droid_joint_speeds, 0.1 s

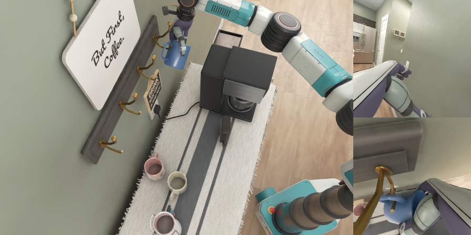R joints 93 88 -75 48 91 -93 55, 347 -727 421, 25 64 -73, 8 -76 -64, 74, tips 15 4 123, 21 96 121, 4 90 123, -12 89 120, -28 89 104. L joints 64 23 -40 130 21 -97 103, 513 -2 590, 52 -67 -53, -85 -47 -23, 93, tips 15 10 122, 21 -103 119, 4 -105 123, -13 -106 119, -28 -101 98. Torso joints 541. Camera 598 -84 1292, -13 -41 -90, -91 42 -5

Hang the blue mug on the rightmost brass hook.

[-0.13, 0.18, -0.09, 0.23, 0.31, 0.48, -0.18, 0.37, 0.000, 0.000, 0.000, 0.000, 0.000, 0.000, 0.000, 0.000, 0.000, 0.000, 0.000, 0.000, 0.000, 0.000, 0.000, 0.00, 0.00, 0.00, 0.01, 0.00, -0.01, 0.00, 0.00, 0.000, 0.000, 0.000, 0.000, 0.000, 0.000, 0.000, 0.000, 0.000, 0.000, 0.000, 0.000, 0.000, 0.000, 0.000, 0.000]
